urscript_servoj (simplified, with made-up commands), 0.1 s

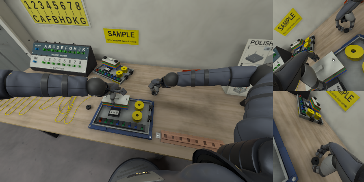R joints 96 61 -118 114 46 -49 70, 533 -261 821, 0 0 -100, 100 8 0, 32, tips 15 24 124, 24 71 125, 6 70 125, -10 41 66, -21 39 60. L joints 103 25 -115 114 54 -55 79, 503 6 877, 1 1 -100, -90 43 0, 85, tips 15 3 124, 24 -96 125, 6 -97 125, -10 -40 64, -22 -40 57. Torso joints 623. Base. Head -15 48. Camera 126 -21 1333, 65 -17 -74, -26 -97 0
right: servoj([1.6733, 1.0647, -2.0534, 1.9975, 0.7948, -0.8533, 1.2187])
right: rq_move(170)
right: set_thumb([0.015, 0.024, 0.124])
right: set_index([0.024, 0.071, 0.125])
right: set_middle([0.006, 0.070, 0.125])
right: set_ring([-0.010, 0.041, 0.066])
right: set_little([-0.021, 0.039, 0.060])
left: servoj([1.8045, 0.4364, -1.9997, 1.9863, 0.9448, -0.9645, 1.3798])
left: rq_move(29)
left: set_thumb([0.015, 0.003, 0.124])
left: set_index([0.024, -0.096, 0.125])
left: set_middle([0.006, -0.097, 0.125])
left: set_ring([-0.010, -0.040, 0.064])
left: set_little([-0.022, -0.040, 0.057])
set_torso([0.623])
set_base([0.000, 0.000, 0.0000])
set_head([-0.2628, 0.8373])

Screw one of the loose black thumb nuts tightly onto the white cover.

right: servoj([1.6549, 1.0595, -2.0532, 1.9919, 0.7710, -0.8467, 1.2347])
right: rq_move(190)
right: set_thumb([0.015, 0.028, 0.124])
right: set_index([0.024, 0.067, 0.125])
right: set_middle([0.006, 0.065, 0.125])
left: servoj([1.8685, 0.4960, -1.9906, 2.0127, 1.0288, -0.9393, 1.2890])
left: rq_move(28)
left: set_index([0.024, -0.097, 0.125])
left: set_middle([0.006, -0.097, 0.126])
left: set_ring([-0.010, -0.040, 0.065])
left: set_little([-0.022, -0.040, 0.059])
set_torso([0.622])
set_base([0.000, 0.000, 0.0003])
